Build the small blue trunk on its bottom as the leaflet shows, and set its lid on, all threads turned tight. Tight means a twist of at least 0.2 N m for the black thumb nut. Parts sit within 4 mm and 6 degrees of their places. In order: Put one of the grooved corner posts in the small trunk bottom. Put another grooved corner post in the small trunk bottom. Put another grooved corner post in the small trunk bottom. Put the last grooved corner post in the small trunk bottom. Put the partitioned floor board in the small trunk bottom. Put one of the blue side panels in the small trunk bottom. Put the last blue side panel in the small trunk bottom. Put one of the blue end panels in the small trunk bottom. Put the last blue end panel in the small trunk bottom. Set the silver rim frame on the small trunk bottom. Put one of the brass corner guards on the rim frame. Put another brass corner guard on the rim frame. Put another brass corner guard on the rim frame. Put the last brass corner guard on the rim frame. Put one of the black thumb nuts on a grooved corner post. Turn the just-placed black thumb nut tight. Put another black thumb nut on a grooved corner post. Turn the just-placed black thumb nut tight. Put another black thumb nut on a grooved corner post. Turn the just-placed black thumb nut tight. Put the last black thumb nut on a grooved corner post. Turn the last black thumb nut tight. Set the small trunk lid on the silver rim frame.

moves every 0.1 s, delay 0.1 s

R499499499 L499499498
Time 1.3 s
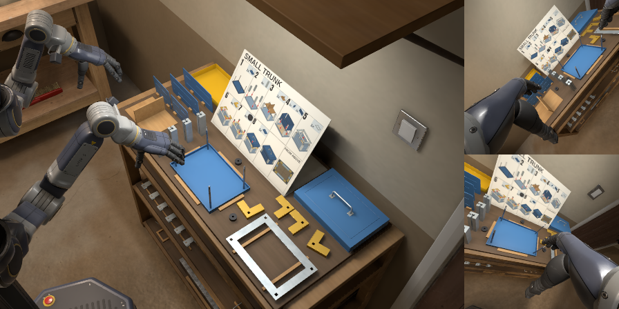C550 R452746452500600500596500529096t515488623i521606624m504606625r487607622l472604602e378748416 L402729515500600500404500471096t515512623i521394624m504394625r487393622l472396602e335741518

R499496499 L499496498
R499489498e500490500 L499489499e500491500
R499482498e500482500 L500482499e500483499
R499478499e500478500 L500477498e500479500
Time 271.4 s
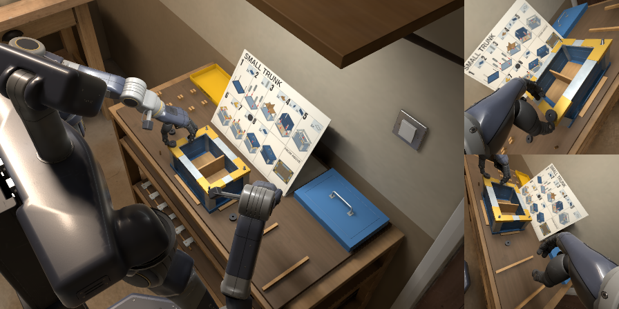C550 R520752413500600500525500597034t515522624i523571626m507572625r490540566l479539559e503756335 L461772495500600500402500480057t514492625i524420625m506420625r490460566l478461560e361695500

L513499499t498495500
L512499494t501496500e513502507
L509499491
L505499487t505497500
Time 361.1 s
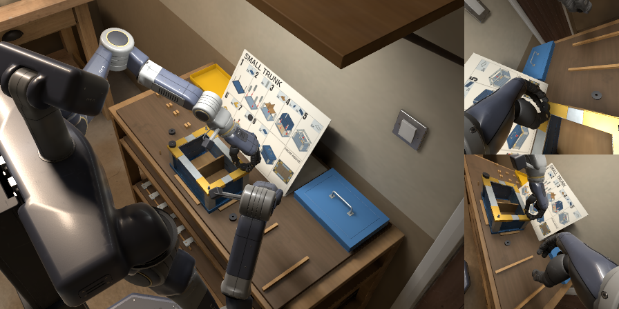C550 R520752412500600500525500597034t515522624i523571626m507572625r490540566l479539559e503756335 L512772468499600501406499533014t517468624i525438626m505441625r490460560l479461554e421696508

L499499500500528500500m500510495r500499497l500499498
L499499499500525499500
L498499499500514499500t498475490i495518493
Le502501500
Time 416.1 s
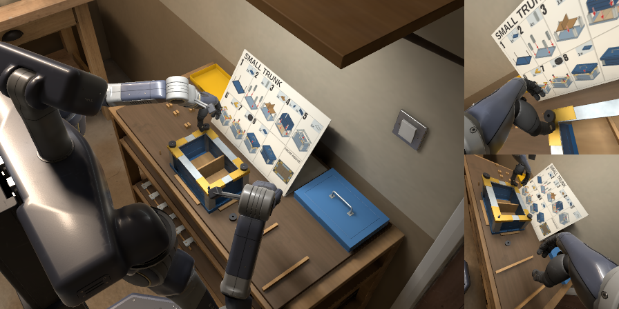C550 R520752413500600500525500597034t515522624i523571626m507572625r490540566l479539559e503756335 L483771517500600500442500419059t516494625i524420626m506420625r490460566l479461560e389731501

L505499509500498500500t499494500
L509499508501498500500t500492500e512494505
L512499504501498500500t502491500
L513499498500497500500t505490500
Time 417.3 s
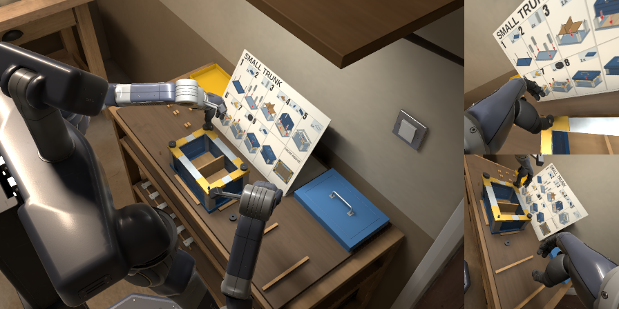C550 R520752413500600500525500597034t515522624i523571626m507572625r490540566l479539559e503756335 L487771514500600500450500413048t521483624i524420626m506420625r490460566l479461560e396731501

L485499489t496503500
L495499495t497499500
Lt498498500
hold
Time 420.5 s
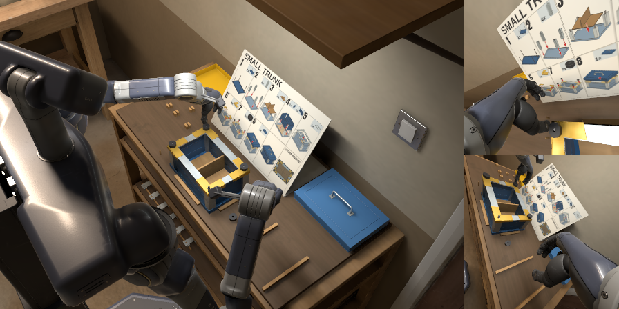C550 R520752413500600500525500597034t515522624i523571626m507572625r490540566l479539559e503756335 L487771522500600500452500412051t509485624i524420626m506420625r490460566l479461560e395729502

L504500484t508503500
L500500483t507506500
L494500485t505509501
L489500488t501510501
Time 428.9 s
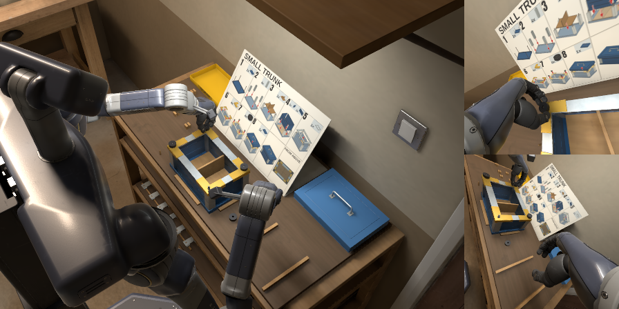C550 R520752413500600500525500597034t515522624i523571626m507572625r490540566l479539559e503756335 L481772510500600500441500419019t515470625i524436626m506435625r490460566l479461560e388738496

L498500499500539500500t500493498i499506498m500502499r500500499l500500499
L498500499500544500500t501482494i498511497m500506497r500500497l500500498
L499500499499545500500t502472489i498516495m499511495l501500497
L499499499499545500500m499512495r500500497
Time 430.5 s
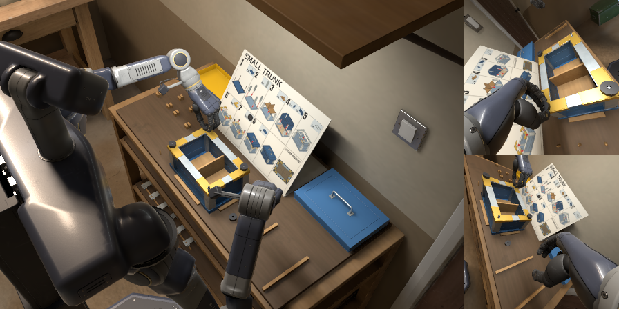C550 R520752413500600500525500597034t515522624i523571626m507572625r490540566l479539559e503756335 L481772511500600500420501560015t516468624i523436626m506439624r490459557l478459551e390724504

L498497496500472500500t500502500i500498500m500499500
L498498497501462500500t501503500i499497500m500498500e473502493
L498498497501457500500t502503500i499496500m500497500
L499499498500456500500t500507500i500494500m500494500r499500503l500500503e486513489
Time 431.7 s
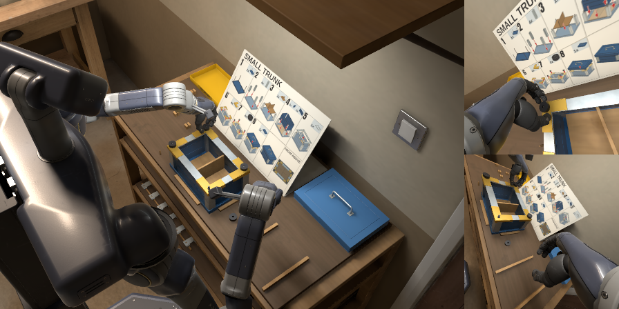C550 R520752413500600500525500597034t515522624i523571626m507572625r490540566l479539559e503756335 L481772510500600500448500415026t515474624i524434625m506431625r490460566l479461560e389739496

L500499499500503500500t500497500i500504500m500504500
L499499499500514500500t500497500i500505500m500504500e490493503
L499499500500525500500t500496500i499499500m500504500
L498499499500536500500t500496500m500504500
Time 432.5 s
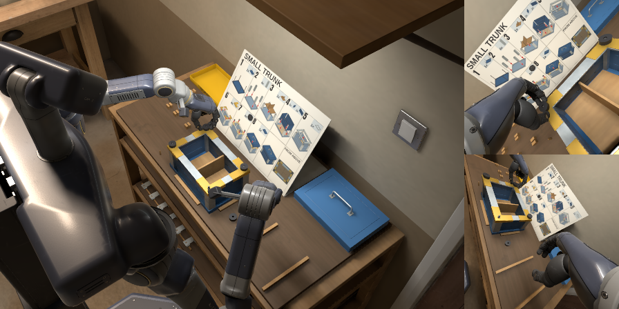C550 R520752413500600500525500597034t515522624i523571626m507572625r490540566l479539559e503756335 L481772510499600501404499473018t516469624i524436626m506436625r490460565l479461559e379731498

L499499499499543499500i498517494m500511495r500500497l501499497
L500499498500544500500i498518494m500509496r500500497l501500497
L500498497500542500500t498477491
L500498497500535499500t495477491r500500497l500500498
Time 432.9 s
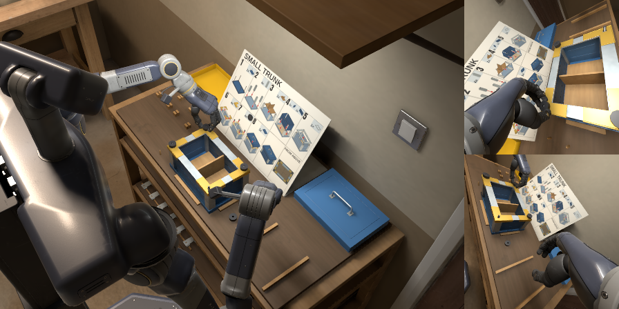C550 R520752413500600500525500597034t515522624i523571626m507572625r490540566l479539559e503756335 L481772511500600500407500537013t521466623i525436626m506440624r490460561l479461555e382726502

L499498497500524499500m500507497l500500498e520494506
L499498496500512500500
Lt491477491r500499497l500499498
hold
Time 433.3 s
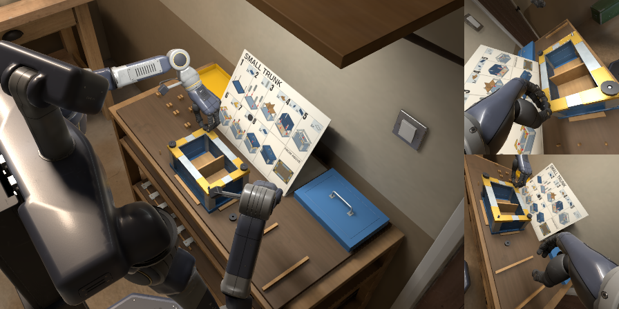C550 R520752413500600500525500597034t515522624i523571626m507572625r490540566l479539559e503756335 L481772511501600500421501562012t522466623i525436626m505442623r490460559l479461553e390724504

Lt490478490m501505497
L499499498500500500500
Lt488478490r499499499l500499499
hold
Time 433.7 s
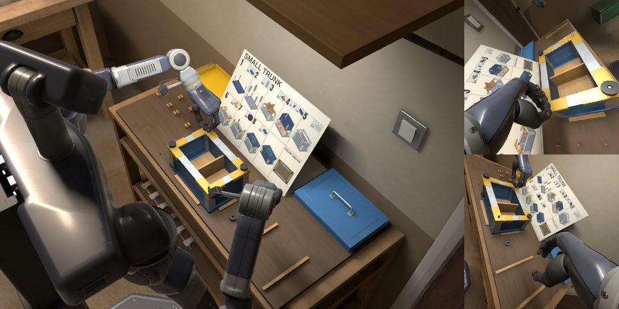C550 R520752413500600500525500597034t515522624i523571626m507572625r490540566l479539559e503756335 L481772511501600500421501561013t522466623i525436626m505441623r490459557l479459552e390725504

hold
L500499499500500500500t488477491r500498499
L500499499
hold
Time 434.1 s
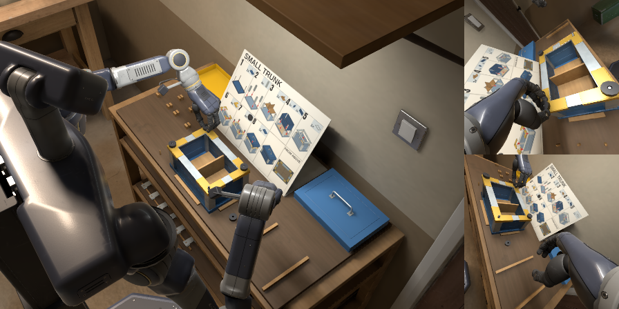C550 R520752413500600500525500597034t515522624i523571626m507572625r490540566l479539559e503756335 L481772511501600500421501561014t517467624i525436626m506440624r490457556l478459551e390725504

hold
Lt495483494i497513496m500505498
L499498498500502500500t497494498i499504499m500502499
L499498497500503501500t500501500i500499500m500499500
L499498496t500502500i500498500m500498500
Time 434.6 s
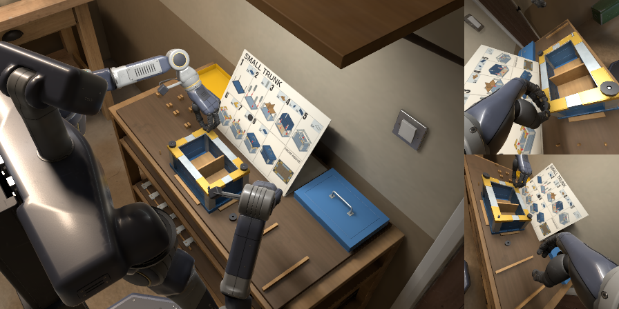C550 R520752413500600500525500597034t515522624i523571626m507572625r490540566l479539559e503756335 L481772511501600500422501562016t518468624i525435626m505440624r490457556l478459551e391725504

Lt499503500i500497500m500496500
Lt499503500i500496500m500495500
Lt498508500i499494500m501491501r500502504l500500503
Lt498507500i499496499m501491501r500501503l500501503
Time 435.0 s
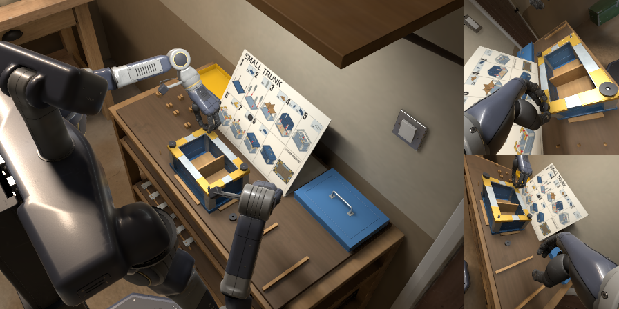C550 R520752413500600500525500597034t515522624i523571626m507572625r490540566l479539559e503756335 L481771510500600500422501563026t517473624i525431626m505433624r490457556l478459551e391724504

Lm501495501r500502507l501502506
Lr500501504l500501504
Lm500501500r500500504l500500503
Lr500500502l500500502
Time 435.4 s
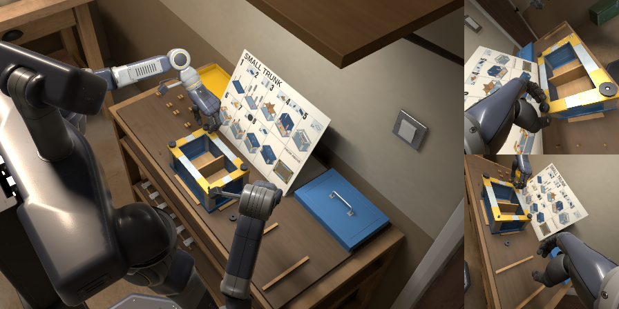C550 R520752413500600500525500597034t515522624i523571626m507572625r490540566l479539559e503756335 L481772510500600500422501563035t515478624i524428625m506428625r490459562l478460557e391724504

L499499499500498500500r500500502
L499498499500490500500r500500502
L499499498501479500500r500500502l501500501
L498500498501468500500r500501501e476504493
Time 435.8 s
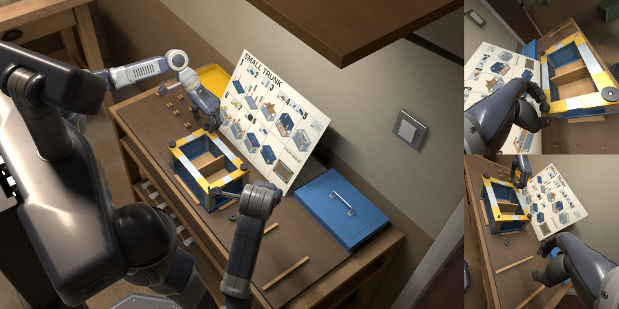C550 R520752413500600500525500597034t515522624i523571626m507572625r490540566l479539559e503756335 L481772510500600500413500549035t515478624i524428625m506429625r490459565l478461558e387726503

L498499498500459500500r500501501
L499499498500456500500e482514488
L500499498500457500500
L501499499500461499500
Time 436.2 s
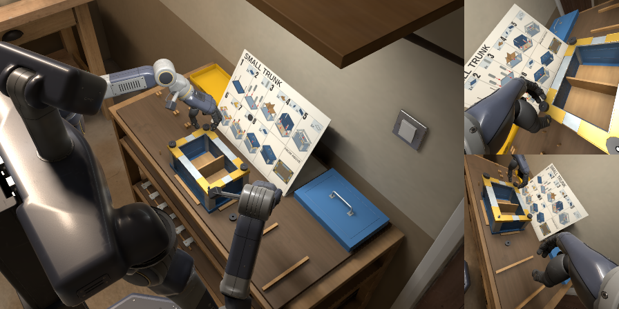C550 R520752413500600500525500597034t515522624i523571626m507572625r490540566l479539559e503756335 L481772510500600500400500495035t515478624i524428625m506429625r490460566l479460559e379728499

L501499499500467499500
L500499499500479500500
hold
L499499499500498500500
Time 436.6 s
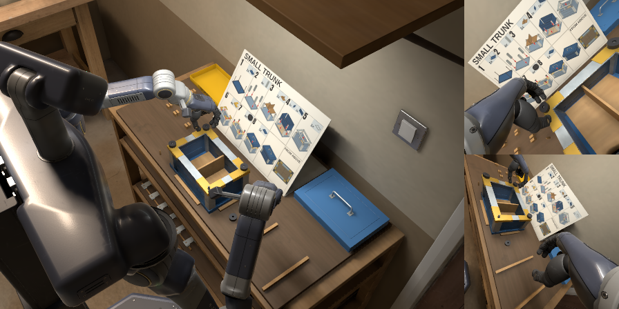C550 R520752413500600500525500597034t515522624i523571626m507572625r490540566l479539559e503756335 L481771510501600500410501456035t515478624i524428625m506429625r490460566l479460559e379734497

hold
hold
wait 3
L499501499
hold
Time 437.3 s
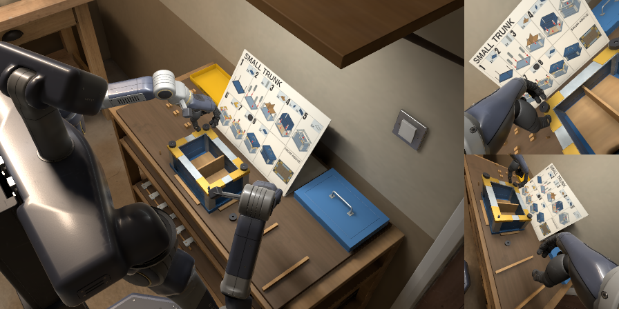C550 R520752413500600500525500597034t515522624i523571626m507572625r490540566l479539559e503756335 L481771510501600500410501456035t515478624i524428625m506429625r490460566l479460559e379734496

hold
L500499500
L501499500501501501500t500496500i500504500m500504500
Lm500505500
L500499499500500500500t500496500i500504500m500505500
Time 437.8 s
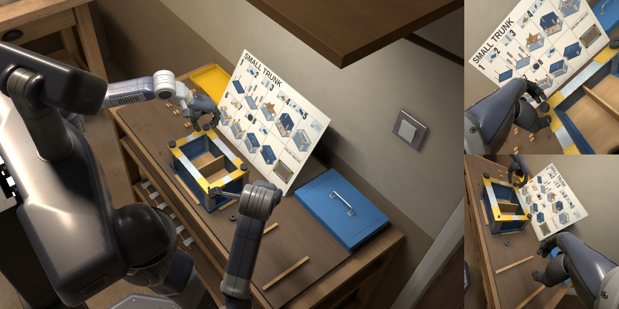C550 R520752413500600500525500597034t515522624i523571626m507572625r490540566l479539559e503756335 L481772510500600501410500456031t515477624i524430625m506431625r490460566l479460559e380733497

Lt500496500i500504500m500505500
Li500504500m500505500
Lt500497500i500504500m500505500
Lt499497500i500504500m500505500
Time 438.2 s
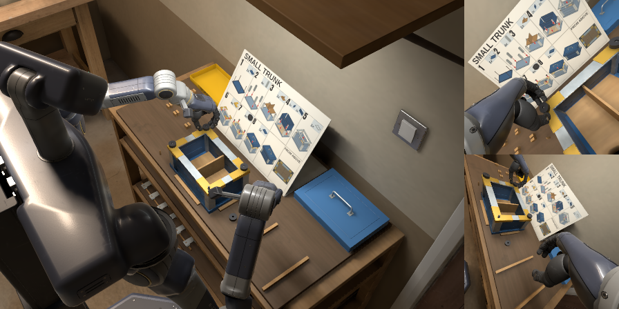C550 R520752413500600500525500597034t515522624i523571626m507572625r490540566l479539559e503756335 L481772510500600500410500456022t516472624i524434625m506436625r490460566l479460559e380733497

Lt499496500i500504500m500500499
Lt499500500i499500500m500501499
Lt502484495i498507497m500508496r500500499l500500499
Lt503472489i497513495m499515494r500500497l500500497
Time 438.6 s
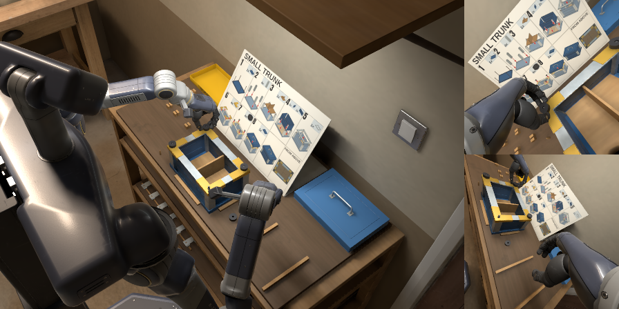C550 R520752413500600500525500597034t515522624i523571626m507572625r490540566l479539559e503756335 L481771510500600500410500456018t515470624i524437625m506438625r490460566l479460559e380734497

Lt504471488i498515495m499516493
L499499499500501500500t504471488i498515495r500500497
L499499499500508500500t504470487i498516494m500516493r500500497l501499498
L499499500500516500500t505466484i497518493m500518491l501499498
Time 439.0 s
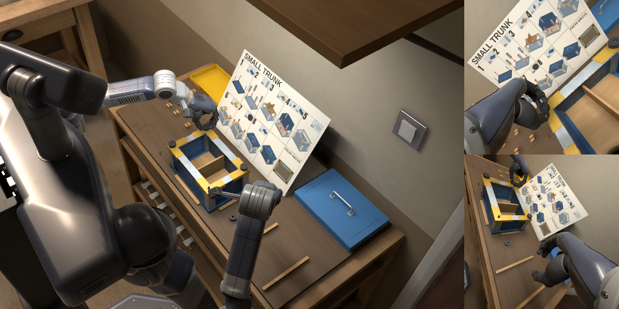C550 R520752413500600500525500597034t515522624i523571626m507572625r490540566l479539559e503756335 L481772510500600500408500461014t516468624i524438625m506439625r490460562l479460556e379733497

L499499500500525500500t504467485i497517494m499517492r500500497l501499498
L499499499500533500500t501472489i497514495m499514494r500500497l500500498
L500499499500537500500t499469486i496517494m498515493l500500498
L500499500500536500500t497471487r500499497l500500498
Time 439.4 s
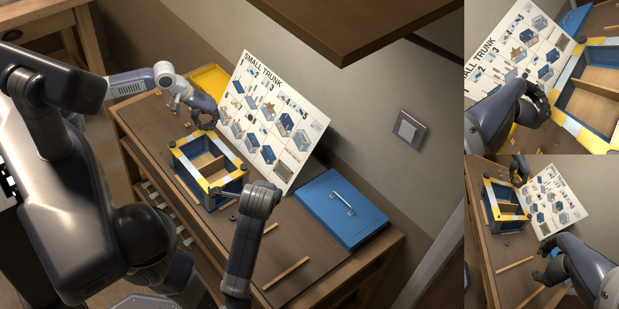C550 R520752413500600500525500597034t515522624i523571626m507572625r490540566l479539559e503756335 L481772511499600501400499506012t523467623i525437625m505442624r490460559l479460553e380728500

L500498498500531499500t493470486i496519492l500499498
L500498498500524499500t491467484i496522491m501513493
L500498498500514500500t490465481i496525489m501513492r500499499
Lt487465481
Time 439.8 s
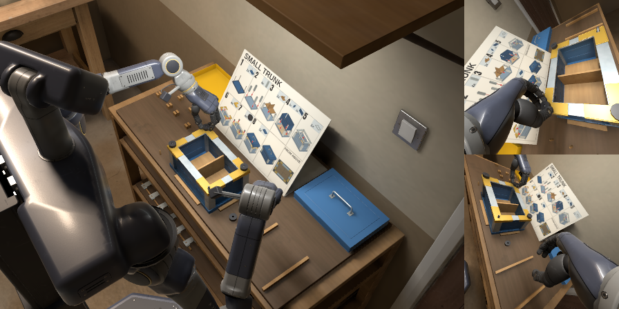C550 R520752413500600500525500597034t515522624i523571626m507572625r490540566l479539559e503756335 L481772512500600500408500539009t529465623i522436625m505446624r490459557l478459551e384728501

Lt485466481i499526489m500512493r499498499
Lt484466481i503528488
Lt489473488i505523492m501509495
Lt495491497i502508498m501503498r500501500
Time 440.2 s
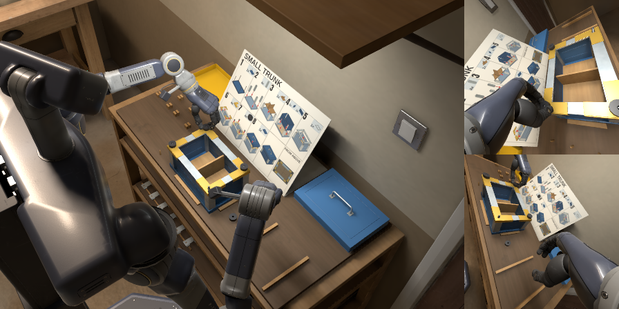C550 R520752413500600500525500597034t515522624i523571626m507572625r490540566l479539559e503756335 L481772511500600500409500541008t528464622i520435625m503446623r490457556l478458551e385728502

Lt501501500i494499500m501499500r501501500
Lt500502500i495498500m500497500
Lt499503500i497497500m500496500
Lt499504500i498496500m500495500
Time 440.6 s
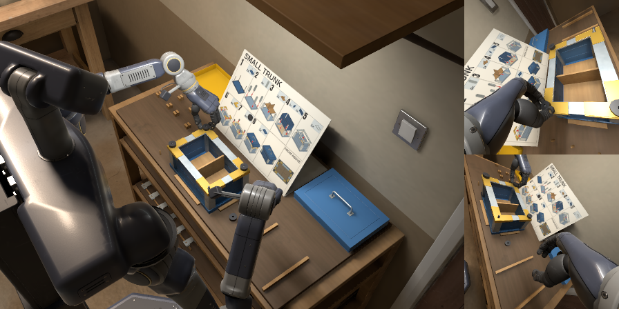C550 R520752413500600500525500597034t515522624i523571626m507572625r490540566l479539559e503756335 L481772511500600500409500540014t530467623i516433626m504443624r491458556l478458551e385727502

Lt492511501i501492499m501486501r500501502l500501504
Lt489510502i505495500m501484501r500501506l500501503
Lt489507501i505499499m501487501l500502506
Lt493503501i505503500m501496501l500500503
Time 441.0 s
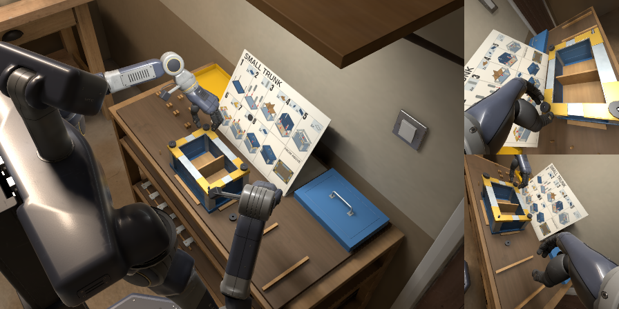C550 R520752413500600500525500597034t515522624i523571626m507572625r490540566l479539559e503756335 L481771511500600500409500541035t520477624i520426625m505427625r491459561l478460555e386727502

Lt496501500m502501500r499500502l500500503
Li502501500m501502500r499500502l500500502
L499498499500499500500i501500500
L499498497500491500500t499500500r500500502e493498499
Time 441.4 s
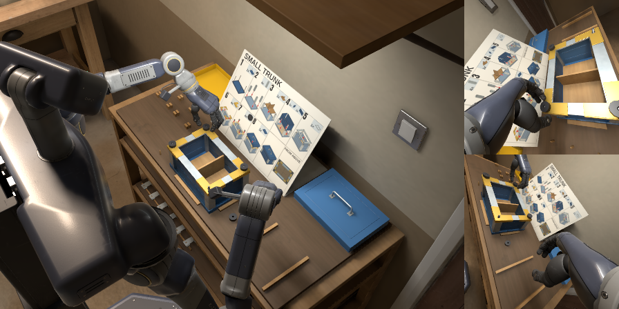C550 R520752413500600500525500597034t515522624i523571626m507572625r490540566l479539559e503756335 L481771511500600500408500540034t516478624i523429625m506428625r490459563l478460558e385727502

L499498497500481500500r500500502l501500501
L498499497500470500500
L498500497501462500500r500500502
L499500498501458500500l500501501e495518489
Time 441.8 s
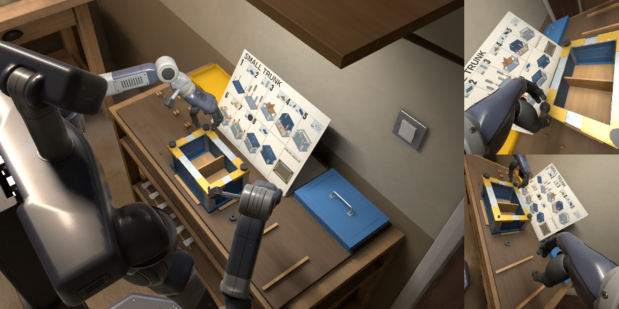C550 R520752413500600500525500597034t515522624i523571626m507572625r490540566l479539559e503756335 L481771510499600501400499498034t515478624i523429625m506428625r490459565l479460559e379728500

L500499499500457500500
L501498499500462499500
L501499499500470499500
L500499499500483500500
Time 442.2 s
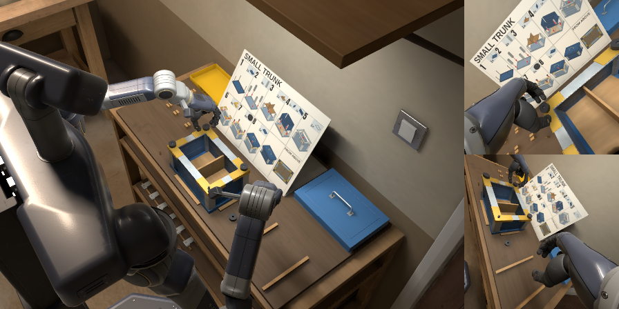C550 R520752413500600500525500597034t515522624i523571626m507572625r490540566l479539559e503756335 L481771510501600500416501445034t515478624i523429625m506428625r490459566l478461560e382737496

hold
hold
hold
L499501499500499500500
L499502499500499501500t500496500i500503500m500503500
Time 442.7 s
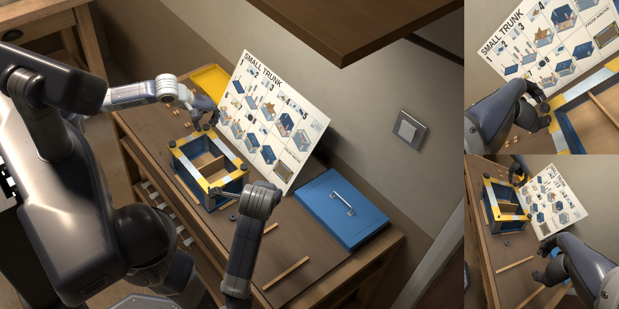C550 R520752413500600500525500597034t515522624i523571626m507572625r490540566l479539559e503756335 L481771510500600500419500441034t515478624i523429625m506428625r490459566l478461560e383737495

Li500504500m500504500
L499500499t500496500m500504500
Lt500496500i500504500m500504500
Li500504500m500504500
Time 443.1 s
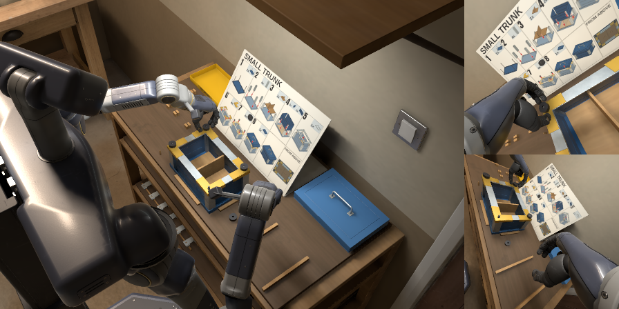C550 R520752413500600500525500597034t515522624i523571626m507572625r490540566l479539559e503756335 L481772510499600500419499441026t515474624i523433625m506432625r490459566l478461560e383737495

Lt500496500i500504500m500504500
Lt499496500i500504500m500504500
Li500499500m500504500
Lt500499500i500501500m501500500
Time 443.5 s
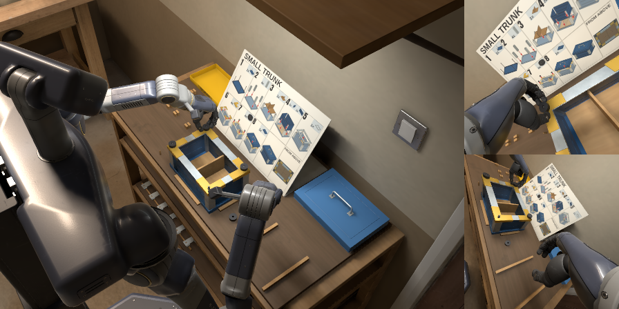C550 R520752413500600500525500597034t515522624i523571626m507572625r490540566l479539559e503756335 L481772510499600500419500441019t515470625i523436626m506437625r490459566l478461560e383737495

Lt501487496i499507498m500505498r500500498l501499498
Lt503477491i499513496m500510495r500500497l501500497
Lt503477491m499511495
L499499499500501500500t503477492i498513496m499512495r500500497l501500497
L499499499500508499500r500500497
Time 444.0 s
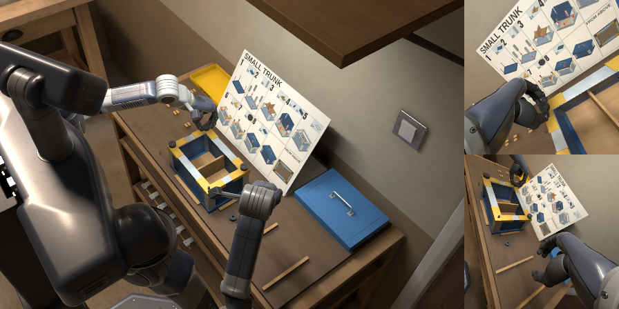C550 R520752413500600500525500597034t515522624i523571626m507572625r490540566l479539559e503756335 L481772510499600500419499441016t515468624i524437625m506437625r490460564l479461557e383737495

L499499500500516500500l501500497
L498499500500525500500m500510496r500500497l500500498
L498500501500533500500
L498500502500536500500t500475489i498517494m500510495r500499497l500500498
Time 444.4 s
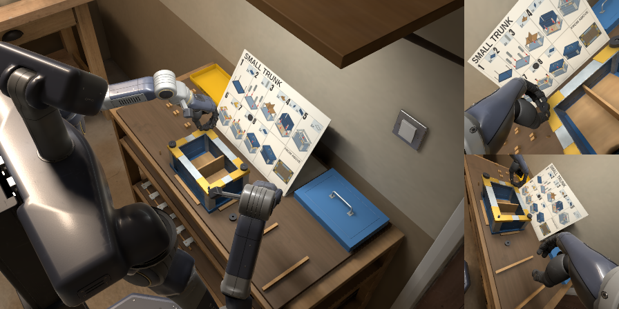C550 R520752413500600500525500597034t515522624i523571626m507572625r490540566l479539559e503756335 L481772510499600500405500467015t519467624i523435626m505439624r490460560l479461554e379733497

L499499502500536500500t498473488i498519493m500511495r500499497l500499498
L500499502500531499500t495471486i497521492m500512494
L500498502500524499500t492472487r500499498l500499499
L500498501500514500500t489472487m501509496l500499499e507494505
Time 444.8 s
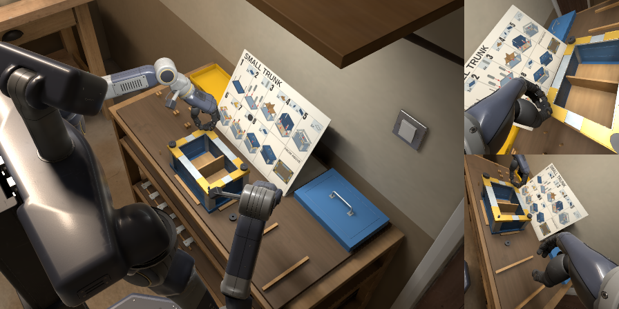C550 R520752413500600500525500597034t515522624i523571626m507572625r490540566l479539559e503756335 L481772511500600500401500512011t525465623i524435626m505443623r490459557l479460552e381730499

Li497522492r499499499
Lt487473487m501508496r499499499l500499499
hold
Lt493479491i498517494m500506497
L499498500t496493498i499506499m500502499
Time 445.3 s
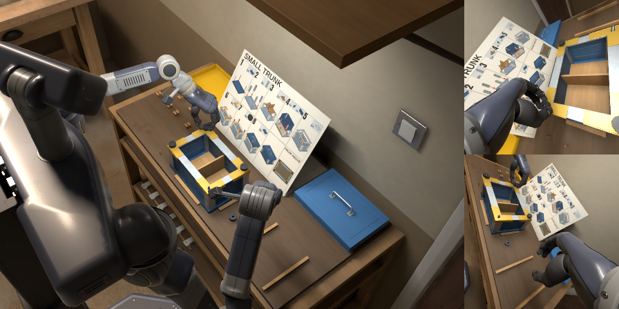C550 R520752413500600500525500597034t515522624i523571626m507572625r490540566l479539559e503756335 L481772511500600500403500523010t526465623i524435626m505443624r490458556l478458551e382729500

Lt500501500i500499500m500499500
Lt499502500i499498500m500498500
Lt499503500i500497499m500496500
Lt499504500i499497500m500496500
Lt493510501i500493499m501488501r500501502l501502503
